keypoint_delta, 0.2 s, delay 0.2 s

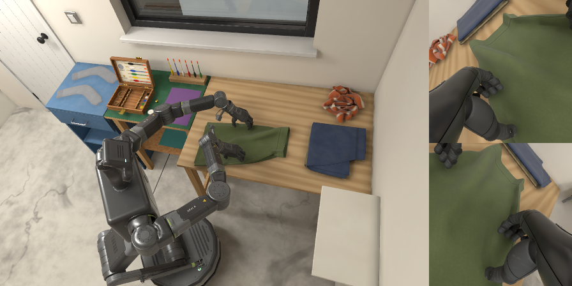R -107 1369 797, 0 100 -1, 100 0 5, 63, tips 14 8 125, 21 86 125, 4 87 125, -13 86 122, -28 89 109. L -53 1370 987, 1 100 -1, -95 1 30, 64, tips 15 -7 125, 21 -86 125, 4 -86 125, -13 -87 122, -28 -89 109. Base. Camera 1401, -13 83 54, 99 15 0

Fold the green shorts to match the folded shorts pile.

R500511498495500502504500502t500500500i500500500m500500500r500500500l500499500 L500510499513500497489500505t501490500i500506500m500502500r500506500l500506500 B500500500
